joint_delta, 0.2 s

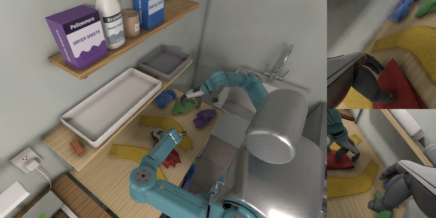R joints 84 60 -56 129 -108 84 -136, 454 -209 1063, 0 0 -100, 93 36 0, 60, tips 15 9 124, 21 85 126, 4 85 125. L joints 96 15 -106 100 46 -67 86, 516 -9 888, 0 0 -100, -97 23 0, 63, tips 15 -8 124, 21 -86 125, 4 -86 125. Torso joints 283. Base. Camera 205 432 1787, 37 -55 -75, -81 -58 3

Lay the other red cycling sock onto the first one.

R500500500500500500500499t500500500i500500500m500500500 L496499499498496502501499t500500500i500500500m500500500 B500500500
